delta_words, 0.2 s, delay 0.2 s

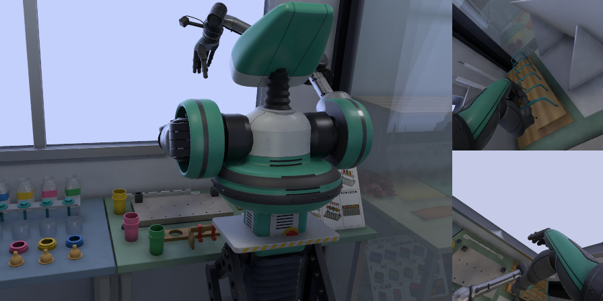R -74 211 1519, 0 100 0, -33 0 95, 96, tips 15 -12 123, 21 106 124, 4 106 125, -13 107 122, -28 104 102. L 122 599 1602, 0 100 1, -94 0 -33, 0, tips 18 -37 106, 19 -53 108, 7 -45 63, -10 -43 56, -22 -42 51. Base. Camera 724, 2 31 95, 100 -6 0

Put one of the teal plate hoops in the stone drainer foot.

R right 0 L up 11 away 1 tipaway 0t500496498i501505497m500500500r500500500l500500500 B500500500
